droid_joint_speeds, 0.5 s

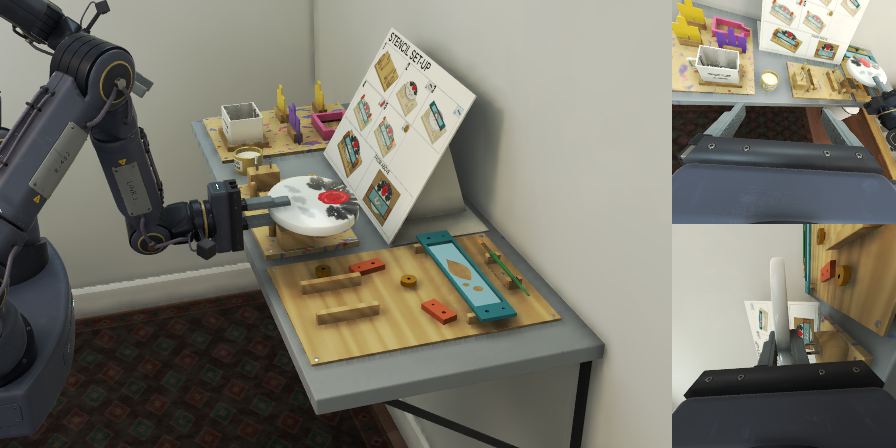R joints -48 64 -9 112 39 -79 74, 536 67 99, 100 8 0, 0 0 -100, 17. L joints 33 -6 -34 113 52 62 82, 326 472 188, 78 -23 -58, -10 -96 24, 110. Torso joints 447. Base. Camera 343 -1382 838, 17 87 -47, 98 -20 -1

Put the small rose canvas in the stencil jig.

[-0.24, 0.30, 0.21, -0.66, 0.40, 0.10, -0.44, 1.00, 0.00, 0.00, 0.00, 0.00, 0.00, 0.00, 0.00, 0.00, 0.000, 0.000, 0.000, 0.000]
